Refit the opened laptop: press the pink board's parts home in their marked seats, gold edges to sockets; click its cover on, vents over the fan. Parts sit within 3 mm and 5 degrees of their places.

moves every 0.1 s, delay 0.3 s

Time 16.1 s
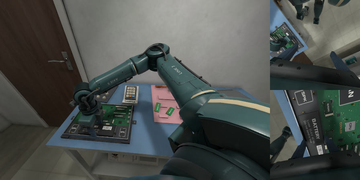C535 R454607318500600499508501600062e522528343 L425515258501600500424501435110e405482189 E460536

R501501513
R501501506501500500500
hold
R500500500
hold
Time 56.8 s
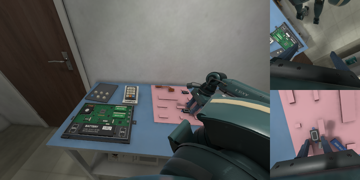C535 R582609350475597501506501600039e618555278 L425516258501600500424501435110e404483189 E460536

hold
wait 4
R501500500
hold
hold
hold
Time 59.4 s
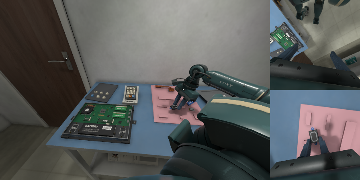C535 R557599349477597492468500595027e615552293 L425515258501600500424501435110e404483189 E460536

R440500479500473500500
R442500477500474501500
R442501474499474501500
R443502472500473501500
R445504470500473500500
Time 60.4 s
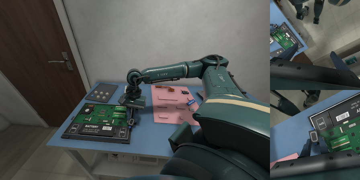C535 R495600324496597476403502523027e572536340 L425516258500600500424501435110e404483189 E460536

R497505499500499501500
hold
hold
hold
R500501501
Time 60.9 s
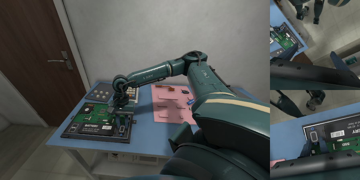C535 R485604318500597475400502508027e559535344 L425514258501600500424501435110e405482189 E460536

R501503501499500499500
R501504501
R500505501
R500506501
R500506500
R500506500500500499500
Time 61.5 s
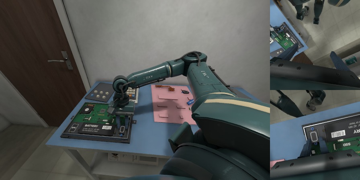C535 R486605319500597474400502508027e559535344 L425515258501600500424501435110e405482189 E460536

R500506500
R500506500
R500508500
R500510500
R501512500
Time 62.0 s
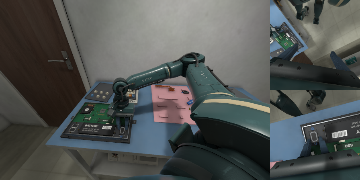C535 R485608319501597474400503508027e558537345 L425515258501600500424501435110e405482189 E460536

R501515500
R500501501500500500500
R500501500
hold
hold
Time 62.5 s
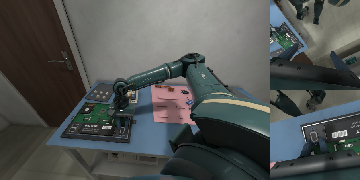C535 R485608320500597474400502508027e558537345 L425515258500600501424501435110e404483189 E460536

hold
hold
R500501500500500499510
R500501500500500499507
hold
hold
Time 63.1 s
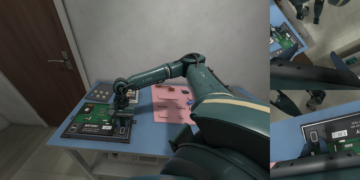C535 R485608319500597474400502508027e558537345 L425514258501600500424501435110e405482189 E460536

R500499500
R502493500
R504485502500501500500
R512481508501509500500
R522481515502519500500
R532486522502527500500
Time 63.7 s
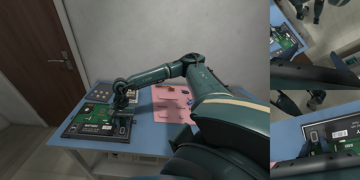C535 R486607319501597474400503508033e559537345 L425515258501600500424501435110e405482189 E460536

R538490526502533499500
R540493528502535499500
R542494530503536498500
R544496531503536497500
R545497531502536497500
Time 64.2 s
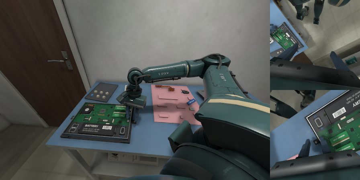C535 R499599328492597478410502544034e578537337 L425515258501600500424501435110e405482189 E460536

R546498532502535497500
R546498532501535497500
R548499532501536497500e520512472
R548500532501536497500e515513477
R548500532500536497500
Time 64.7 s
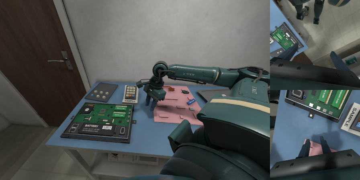C535 R522596345485598491457502590034e600543320 L425515258501600500424501435110e405482189 E460536

R549501532500535496500
R549501532500535496500
R548501531499536496500
R548502531499536497500e501502498
R547503531499536497500e498502503
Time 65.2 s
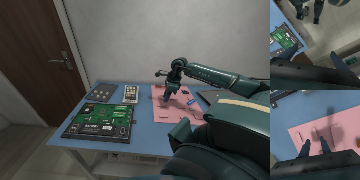C535 R548596362488599501522502597034e608548308 L425515258501600500424501435110e405482189 E460536

R546504530498535497500
R545504529498535497500
R544505528498535498500
R542507527497535498500
R535510524497531499500
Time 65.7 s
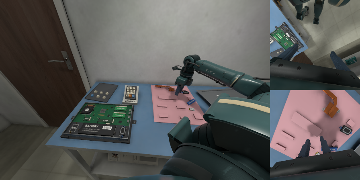C535 R574597379495600503578502562034e608548308 L425515258501600500424501435110e405482189 E460536

R528512520498525499500
R518514513500515499500
R509516507500506499500
R503511503
hold
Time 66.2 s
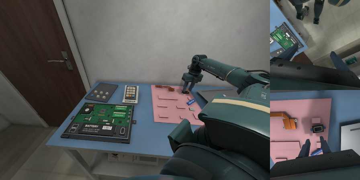C535 R595602392498600499600502508034e603545316 L425515258501600500424501435110e405482189 E460536

R500500501
hold
R500500500
R500500500500500500520
R499501501501499500500
R498503502502497500500
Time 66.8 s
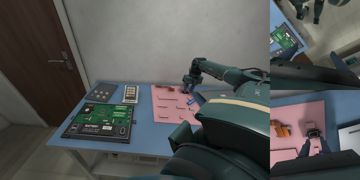C535 R597606394499600499600501502034e601544319 L425515258501600500424501435110e405483189 E460536

R499507502
R500510501
R500508500
R500505500
hold
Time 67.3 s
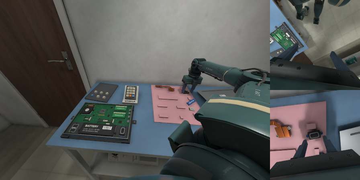C535 R597608394499600501600501505054e602544318 L425515258501600500424501435110e405482189 E460536

hold
R500500500
hold
R500500500500500499476
hold
R500500500500500500500
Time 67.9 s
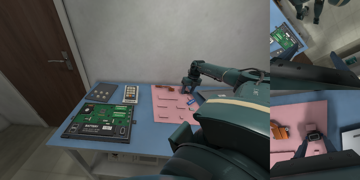C535 R597610394499600501600501505054e601544319 L425515258501600500424501435110e405482189 E460536

hold
R500499500
R498492499
R493485497500499500500
R480482490500495500500
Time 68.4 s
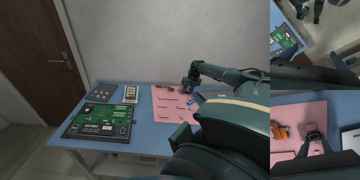C535 R597610394500600501600500505041e601544319 L425515258501600500424501435110e405482189 E460536

R466482483500491500500e508507487
R454485477500488500500
R446489474500486501500
R444493473499486500500
R443495473499486500500
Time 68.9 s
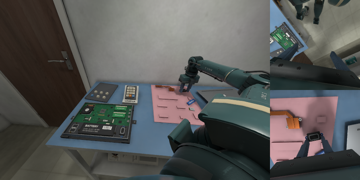C535 R586602389500600502599500514041e604545315 L425515258501600500424501435110e405482189 E460536

R442496473499486501500
R442497473499486501500
R442498474499486501500
R441498474499486501500
R442498474499486500500
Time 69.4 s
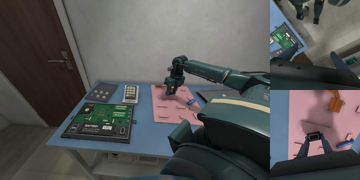C535 R556599375499600501592500539041e605545314 L425515258501600500424501435110e405482189 E460536

R442498474499486500500
R442499474500487501500e471488527 Le500500501
R442499475500487501500
R443498476500486501500
R442500475499486500500
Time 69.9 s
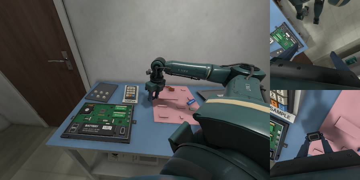C535 R525598360499600500579501561041e595541325 L425515258500600500424501435110e405482189 E460536

R442500476499487500500
R442500477499487500500
R442500477500486501500e444490517
R441500477500486501500e443491513
R442500477500486501500e440495508
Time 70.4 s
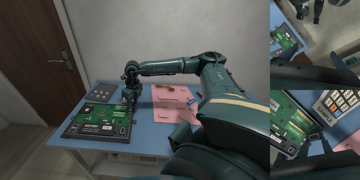C535 R494597347500600499561501579041e572535340 L425515258500600500424501435110e405482189 E460536

R442501477500486500500e439497503
R441502478500486500500e438499498
R441502478499485500500e438501493
R441504478499484501500
R442504479500485501500
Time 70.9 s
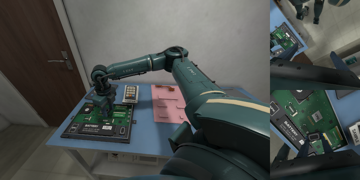C535 R462598334500600499539501592041e540531346 L425515258500600500424501435110e405482189 E460536

R449506482500486500500
R459507486500489500500
R472510491500493501500
R484511495
R493508499
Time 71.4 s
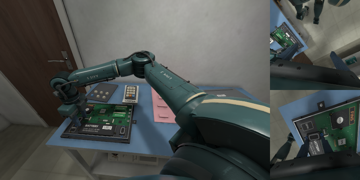C535 R433600323501600497513503599041e509534339 L425515258500600500424501435110e405482189 E460536

R498503500
hold
hold
hold
R500500500500499500500
hold
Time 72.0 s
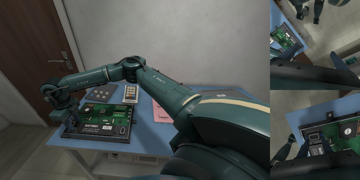C535 R427604320500600497509503600041e501537335 L425515258501600500424501435110e405482189 E460536

R500502498
R500504497
R500506498
R500506500
R500506500
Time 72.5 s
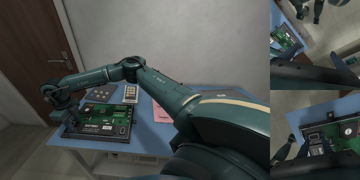C535 R427604320500600497508503600041e501537335 L425515258501600500424501435110e405482189 E460536

R500507500
R500509500
R500507500
R500506500
R500508500
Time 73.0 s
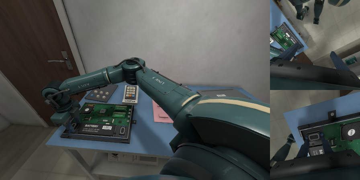C535 R427608320500600497508503600041e500538335 L425515258501600500424501435110e405482189 E460536

R500511500
R500513500
R500515500
R500518500
R499501501500500500500
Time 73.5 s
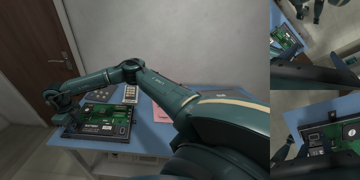C535 R427608320499600499508501600041e500539335 L425515258500600501424501435110e404483189 E460536

R500501501499500499500
hold
R500502500
hold
R500502500500500500500
R500500500
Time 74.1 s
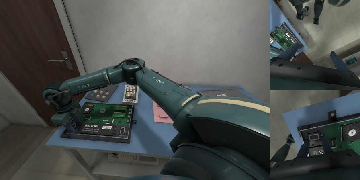C535 R427608320500600498508502600041e500539335 L425515258501600500424501435110e405482189 E460536

hold
hold
hold
R500500500500500500510
R500500500500500500507
hold
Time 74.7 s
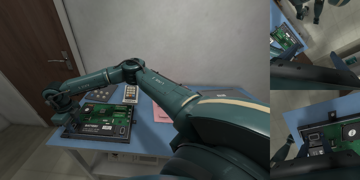C535 R427608320500600498508502600041e500539335 L425515258501600500424501435110e405482189 E460536

hold
hold
R502494501
R506487501499501500500
R519482504
R533482508
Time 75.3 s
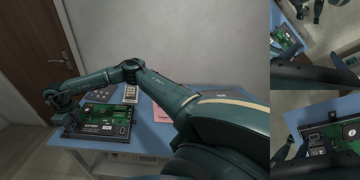C535 R427608320500600498508502600048e500539335 L425515258501600500424501435110e405482189 E460536

R547485513
R558489516
R563492517
R564495517
R564496516
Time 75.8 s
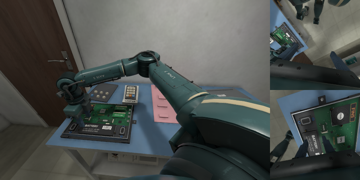C535 R443599324499600497509503600048e514534341 L425515258501600500424501435110e405482189 E460536

R565497517e567500499
R564498517e567501493
R564499517e565505487
R564499517e564509481
R564499517500501500500e563512474
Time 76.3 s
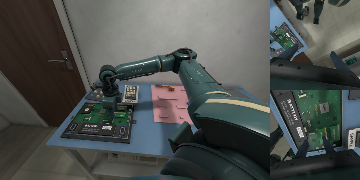C535 R477597334499600497509503600048e549533346 L425515258501600500424501435110e405483189 E460536

R564500518500503501500e562514467
R563500518500505502500e559515461
R562500517501508502500e553517456
R562501517501510503500
R562501518502512505500
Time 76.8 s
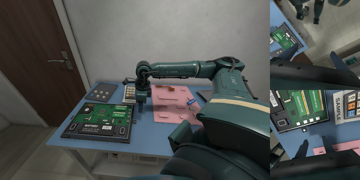C535 R511596343498600497512503599048e584538334 L425515258501600500424501435110e405482189 E460536

R562502519502514506500
R562502519503517506500e527520449
R561502519503519507500
R561503519504520508500
R561504519505522508500e510515461
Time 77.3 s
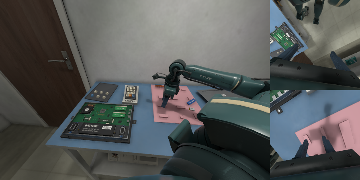C535 R544596353488599502532502595048e609547308 L425515258501600500424501435110e405482189 E460536

R562505520507525508500e507516463
R561506521509527508500e504515467
R553508518509525507500e501514474
R543510515508521505500e500511480
R528513510505513503500e499508490
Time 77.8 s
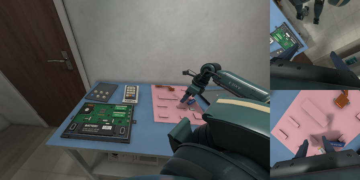C535 R578598364477595519568502574048e616556285 L425515258501600500424501435110e405482189 E460536

R514514506502506501500e499506496
R505510503
hold
hold
hold
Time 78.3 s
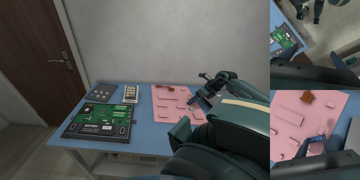C535 R594604370477591534585501553048e616562276 L425515258501600500424501435110e405482189 E460536

hold
hold
hold
R499500500
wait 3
R500500500500500500540
hold
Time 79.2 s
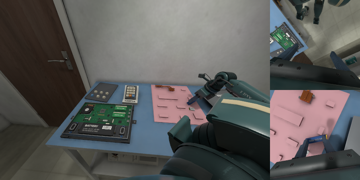C535 R594605370478591534585501553048e616562276 L425515258501600500424501435110e405482189 E460536

hold
hold
hold
hold
hold
hold
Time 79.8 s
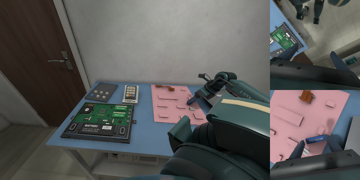C535 R594605370478591534585501553077e616562276 L425515258501600500424501435110e405482189 E460536

R500500501
R501502502498500498500
R501503502
R501503500
R500504500
R500507500
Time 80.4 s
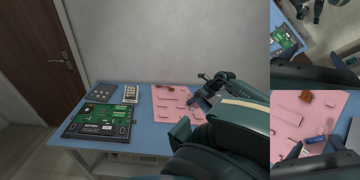C535 R594605370479592533585500553088e616561277 L425515258501600500424501435110e405482189 E460536

R500508500
R500507500
R500504500
hold
hold
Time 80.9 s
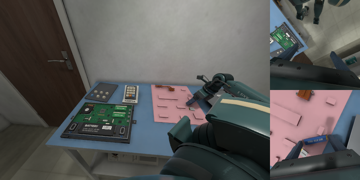C535 R595608370479592532585500553088e616561277 L425515258501600500424501435110e405482189 E460536

R500500500500500500476
hold
hold
hold
R500499500
R498492499
